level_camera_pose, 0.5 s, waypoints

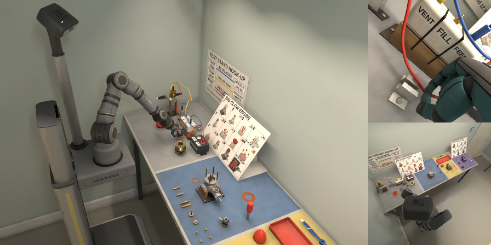R -10 1092 1429, 5 100 2, 96 -5 29, 0, tips 15 31 91, 16 43 92, 5 38 53. Base. Camera 1108, 1 57 82, 100 -2 0
R497773607505600502596495529000t500500500i500500500m500500500 B500500500

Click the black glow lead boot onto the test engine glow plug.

R497774607505600502592495538000t500510495i502491494
